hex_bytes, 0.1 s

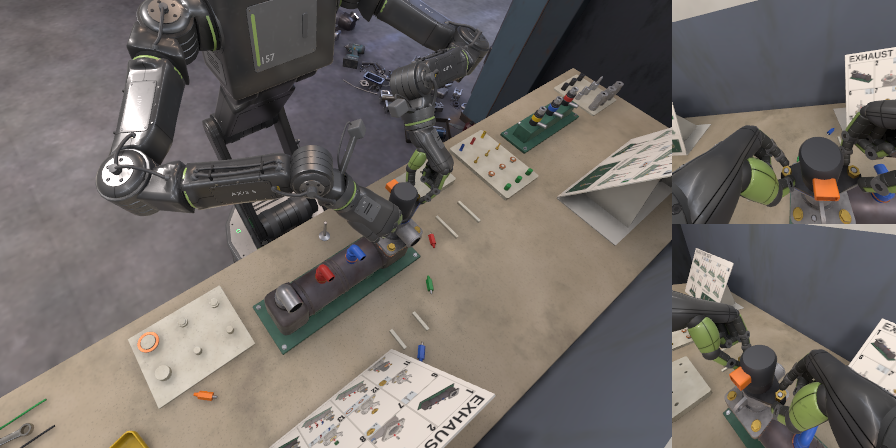R 129 608 394, 23 90 38, 85 1 -53, 9, tips 15 30 124, 15 64 125, 7 43 71, -10 41 61, -22 40 56. L 208 608 456, -23 90 -37, -85 1 53, 4, tips 15 -34 124, 16 -62 125, 6 -45 65, -10 -41 58, -21 -41 52. Base. Camera 821, 5 85 53, 100 -6 0

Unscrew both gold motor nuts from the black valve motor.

8087F680371C8039DAE6B80080080080080080080180080D8007FD8108008008007FC7FF8097217FA9D8F76800800800800800800800800800800800800800800800800800800
